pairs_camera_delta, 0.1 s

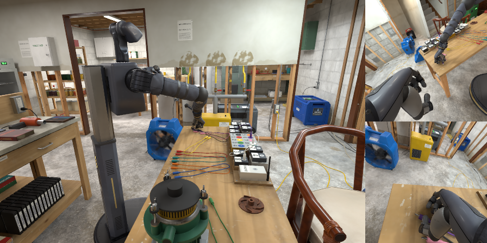R 94 63 1577, -29 91 30, 59 -7 81, 10, tips 17 29 105, 17 66 108, 6 44 74, -10 40 66, -21 39 60. L -153 -260 1737, -5 100 4, -95 -6 30, 8, tips 17 -31 106, 18 -63 108, 6 -43 74, -10 -41 66, -22 -39 59. Base. Camera 532, -3 -95 -30

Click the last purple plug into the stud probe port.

R: position x=-5 y=+2 z=+9 rotation rx=-0.1 ry=+0.1 rz=+0.0 grip=+1 thumb thumb_x=+0 thumb_y=-2 thumb_z=+2 index index_x=+0 index_y=+0 index_z=+0 middle middle_x=+0 middle_y=+0 middle_z=+0 ring ring_x=+0 ring_y=+0 ring_z=+0 little little_x=+0 little_y=+0 little_z=+0 | L: position x=+0 y=+0 z=+1 rotation rx=-0.1 ry=+0.0 rz=+0.1 grip=+1 thumb thumb_x=+0 thumb_y=+0 thumb_z=+0 index index_x=+0 index_y=+0 index_z=+0 middle middle_x=+0 middle_y=+0 middle_z=+0 ring ring_x=+0 ring_y=+0 ring_z=+0 little little_x=+1 little_y=+0 little_z=-1 | base forward=+0 left=+0 turn_left=+0.0
